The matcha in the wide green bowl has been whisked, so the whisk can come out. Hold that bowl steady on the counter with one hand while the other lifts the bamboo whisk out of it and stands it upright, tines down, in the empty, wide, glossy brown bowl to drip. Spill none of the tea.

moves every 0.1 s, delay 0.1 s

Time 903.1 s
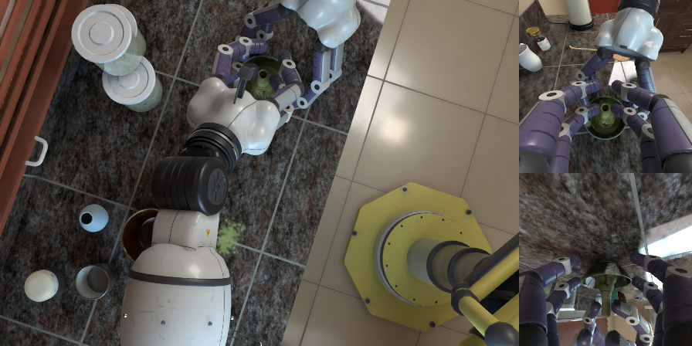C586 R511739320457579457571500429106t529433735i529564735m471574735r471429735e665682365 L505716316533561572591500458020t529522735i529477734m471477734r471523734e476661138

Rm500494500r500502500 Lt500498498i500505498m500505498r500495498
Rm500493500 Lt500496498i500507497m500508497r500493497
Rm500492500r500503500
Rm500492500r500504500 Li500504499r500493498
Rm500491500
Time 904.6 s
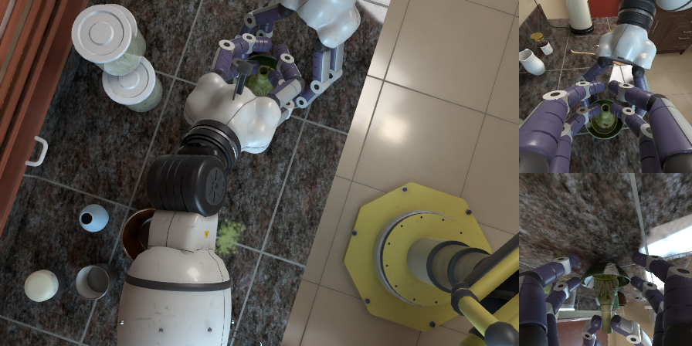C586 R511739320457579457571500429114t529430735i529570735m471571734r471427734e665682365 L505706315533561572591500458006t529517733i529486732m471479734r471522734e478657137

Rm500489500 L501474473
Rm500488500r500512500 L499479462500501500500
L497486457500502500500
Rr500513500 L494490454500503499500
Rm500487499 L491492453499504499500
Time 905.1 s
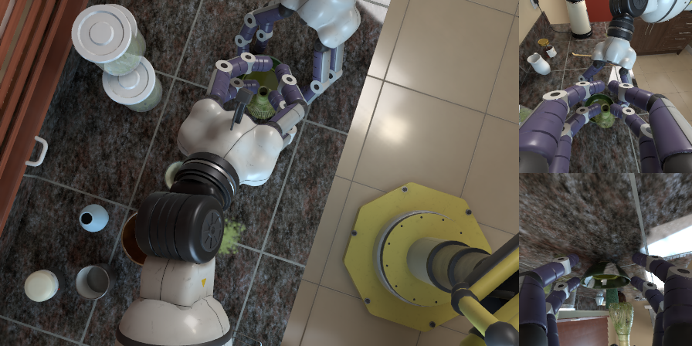C586 R511739320456579457571500429114t529430735i529570735m471571735r471427734e665682365 L504694297533561572590501457005t529517733i529486732m471479734r471522734e479661117

Rr500514499 L488495452
Rr500514499 L486497453498504499500
Rm500487499r500515499 L482497453499504500500
Rm500486499 L480499455499504500500e500528474
Rr500516499 L478500456498504499500e500527478
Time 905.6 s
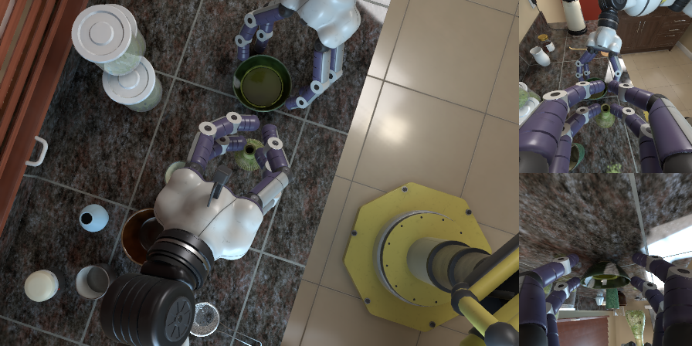C586 R511739320456579457570500429114t529430735i529570734m471572734r471428734e665682365 L497691271537560571588502453005t529517733i529486732m471479734r471522734e480677098

L475501458498504499500e502522481
Rm500485499 L472501460498504500500e502519485
Rr500517499 L470501461498503500500
Rm500484499 L466502464498503500500
L463503467498503500500
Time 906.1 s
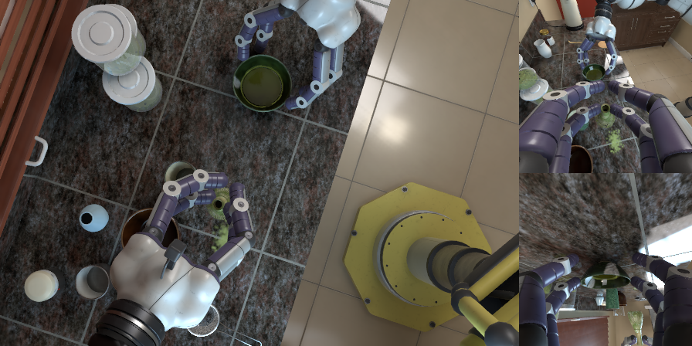C586 R511739320456579457570500429114t529430735i529570735m471572734r471428734e665682365 L483691248541560569586501448005t529517733i529486732m471479734r471522734e482690087

Rr500518499 L460504472498503500500
Rm500483499 L460504478498503500500
Rr500519499 L461504485498503501500
L464505491498502501500
Rm500482499 L468505497498501501500
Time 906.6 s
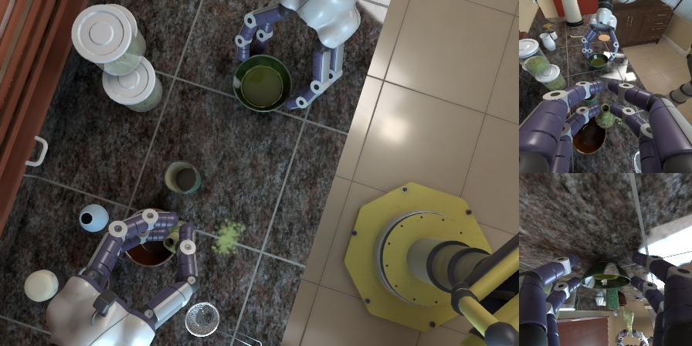C586 R511739320456579457571500429114t529430735i529570735m471572734r471428734e665682365 L462692235545560566583501444005t529517733i529486732m471479734r471522734e481690088

Rr500520499 L473504501498501501500e495490515
L480504503
Rm500481499 L485504503
Rr500521499 L491502503
L495501502
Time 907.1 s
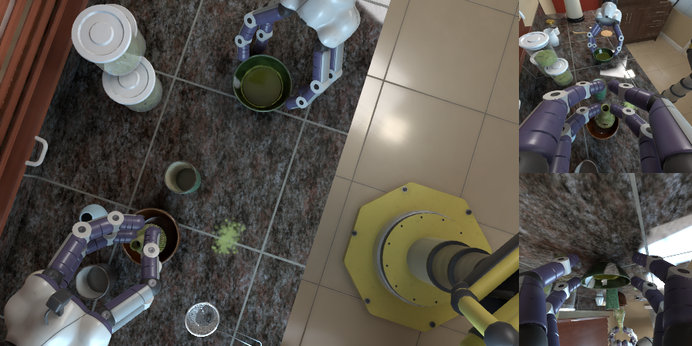C586 R511739320457579457571500429114t529430735i529570735m471572734r471428734e665682365 L450694235546561564581500442005t529517733i529486732m471479734r471522734e479686094

Rm500480499
Rr500522499
hold
Rm500479499
L500501500
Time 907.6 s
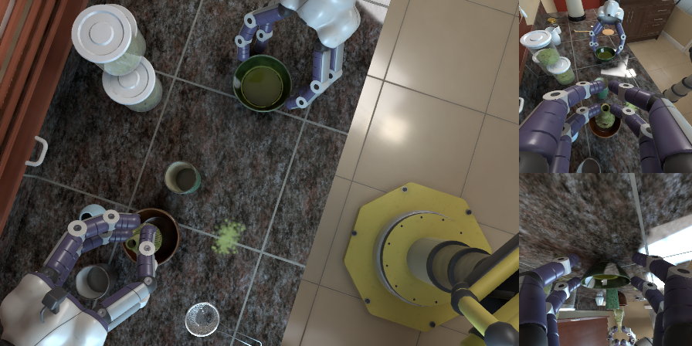C586 R511739320456579457571500429114t529430735i529570735m471572734r471429734e665682365 L449694235545561564582500442005t529517733i529486732m471479734r471522734e479685094

Rr500523499 L500505500
Rm500478499 L500511500
L500518500
L501523500
Rm500477499r500524499 L501524500
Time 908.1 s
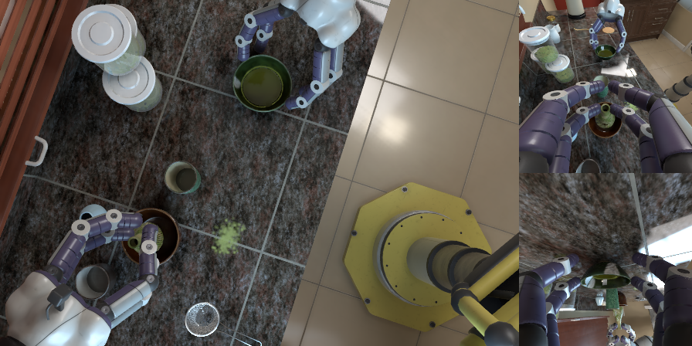C586 R511739320456579457571500429114t529430735i529570735m471572735r471429735e665682365 L449700235545562564582500442005t529517733i529486732m471479734r471522734e479689093

L500524500
Rm500476498r500524498 L500523499
L499520499
Rr500525498 L500517500
Rm500475498 L501514500
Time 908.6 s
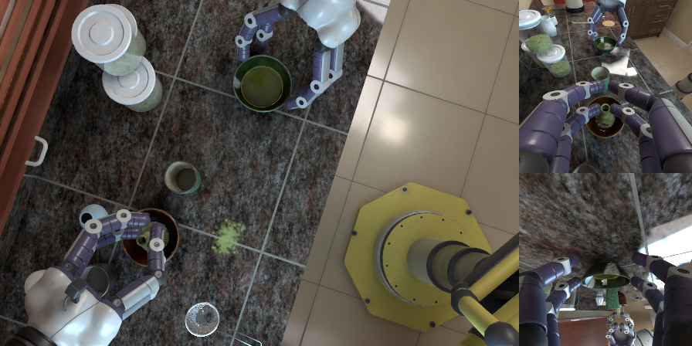C586 R511739320456579457571500429114t529430735i529570735m471572735r471429735e665682365 L449713235545561565582500442005t529517733i529486732m471479734r471522734e479693090

L500510500
L499506500
Rm500474498r500525497
Rr500526497
hold
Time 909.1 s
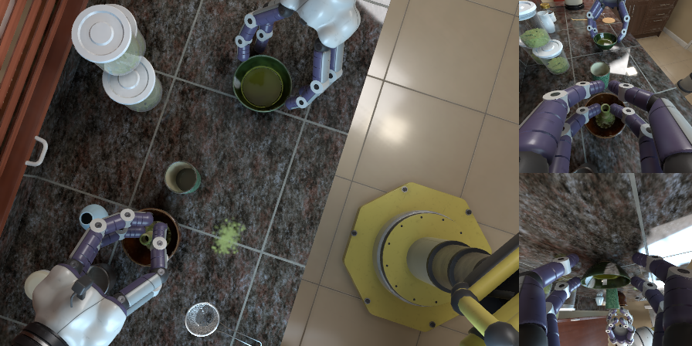C586 R511739320456579457571500429114t529430735i529570735m471572735r471429735e665682365 L449716235545561565582500442005t529517733i529486732m471479734r471522734e479694089

Rm500473498
Rm500473497
Rr500526497
Rm500472497 Lt500504501i500495501m500502499r500498499
Rr500527497 Lt500512501i500486502m500493500r500507500
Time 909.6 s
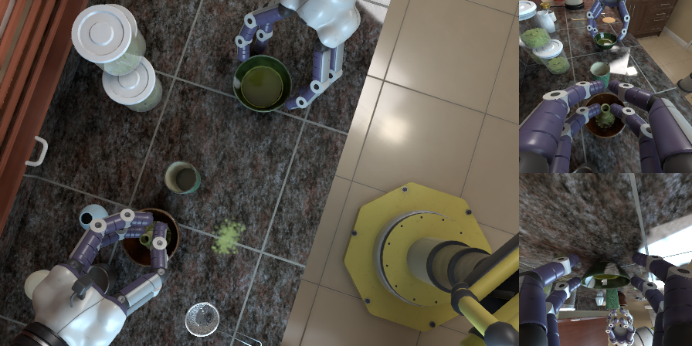C586 R511739320457579457571500429114t529430735i529570735m471572735r471429735e665682365 L449716235545561565582500443006t529517733i529486732m471479734r471522734e479694090

Rm500472497 Lt500516502i500481503m500487501r500512501
Rm500471497 Lt500512501i500485502m500487501r500512501
Rr500527496
Lt500502500m500497500
Rr500528496
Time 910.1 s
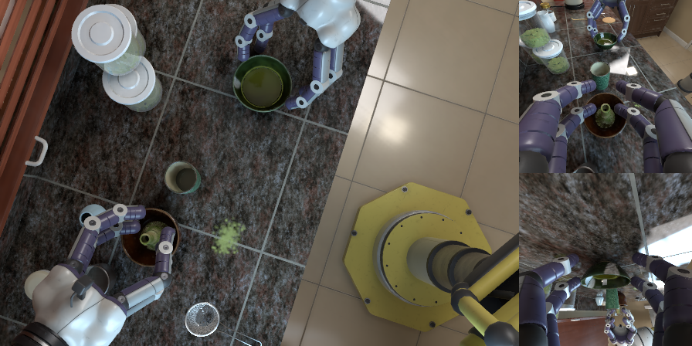C586 R511739320457579457571500429114t529430735i529570735m471572735r471429734e665682365 L449716235545561565582500443042t529534734i529466735m471465735r471535735e479694089

Rt500493500i500506500m500476498r500522498 L500500499t500506500i500494500m500495500r500505500
Rt500481500i500518500m500490501r500508501 L499498497t500508500i500492500m500492500r500508500
Rt500479500i500521500m500498502r500500502 L497495495i500493500
Rm500501502r500497502 L494491492
R500500500t500495500i500506500m500505502r500494502 L491487488m500499500
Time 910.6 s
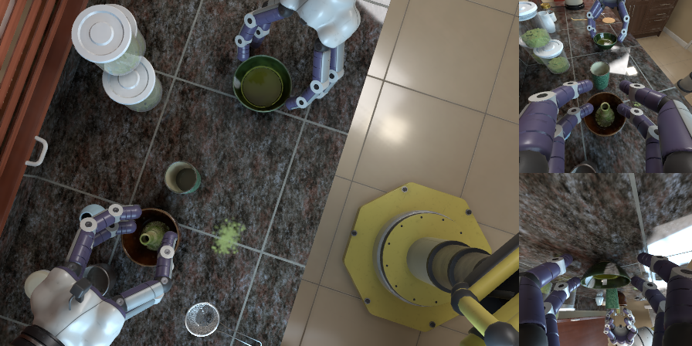C586 R511738320457579457571500429156t529409735i529591735m471573736r471426736e665682365 L448714233545561565582500443059t529542734i529458735m471457735r471542735e480694089

R502498501m500508501r500491501 L489482485
R504493503m500513499r500487499 L488478483
R507487507m500513498r500488498 L488475482
R509482510m500510498r500491498 L487473482
R512476513 L487472483e498490507
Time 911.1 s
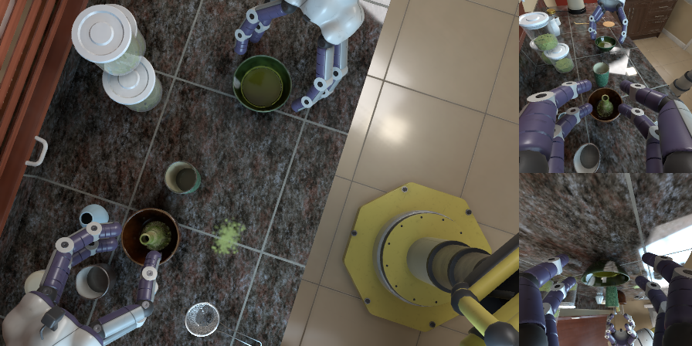C586 R513735322456579457570500429158t529408735i529592735m471588736r471412735e668680366 L442703224545561565582500443059t529542734i529457735m471457735r471543735e480691089

R513472513m500503499 L489472485e498489508
R514468514 L490474486e499487508
R515468514 L493478489e499487508
R514468514 L494484492e499491506
R511472511 L497490496
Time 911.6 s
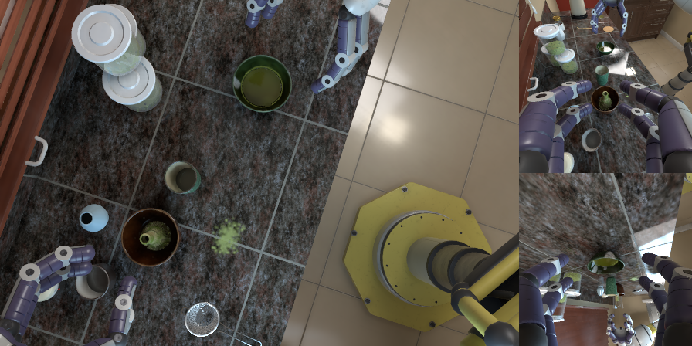C586 R521718330456579457570501429158t529408735i529592735m471592735r471409735e674673367 L436690217545561565582500443059t529542734i529457735m471457735r471543735e480687092

R508479508 L498496498
R505487506
R502495502
R500499500
hold
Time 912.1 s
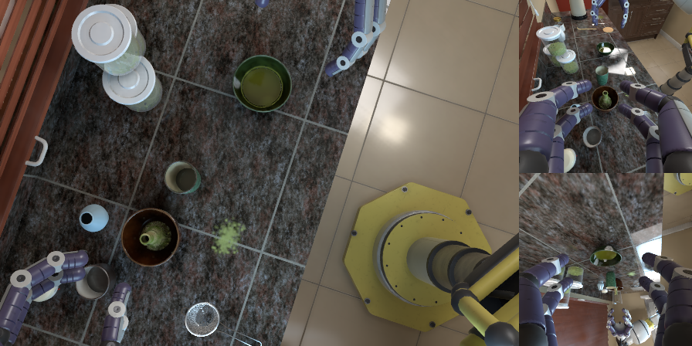C586 R524710333456579457571500429158t529408735i529592735m471592735r471409735e675671367 L436688216545561565582500442059t529542734i529457735m471457735r471543735e480686093

hold
hold
hold
hold
hold
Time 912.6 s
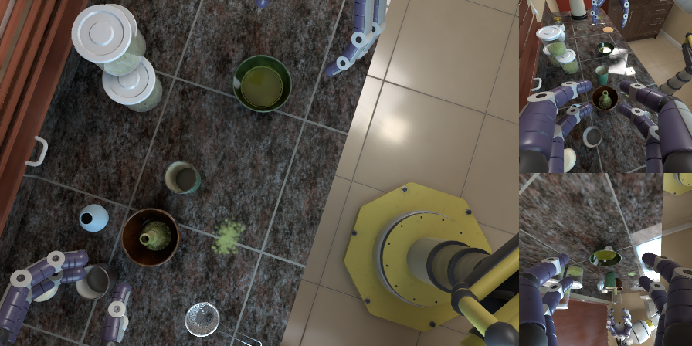C586 R524710333456579457571500429158t529408735i529592735m471592735r471409735e675671366 L436688216545561565582500443059t529542734i529457735m471457735r471543735e480686093

hold
hold
hold
hold
hold
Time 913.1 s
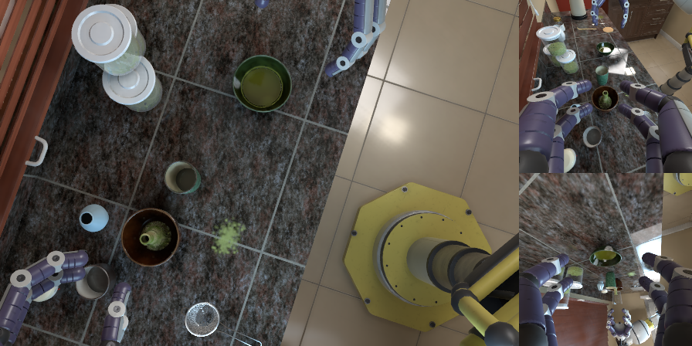C586 R524710333456579457571500429158t529408735i529592735m471592735r471409735e675671366 L436688216545561565582500443059t529542734i529457735m471457735r471543735e480686093

hold
hold
hold
hold
hold
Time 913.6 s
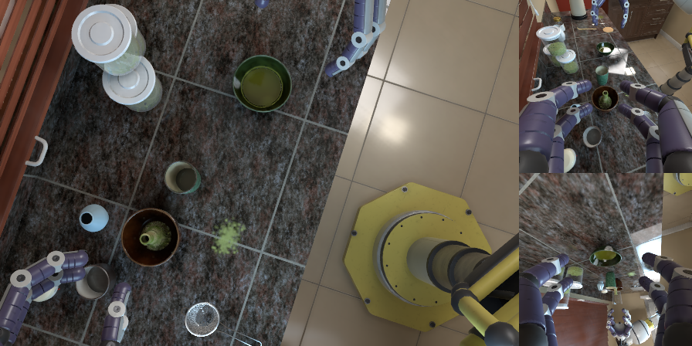C586 R524710333456579457571500429158t529408735i529592735m471592735r471409735e675671366 L436688216545561565582500443059t529542734i529457735m471457735r471543735e480686093

done
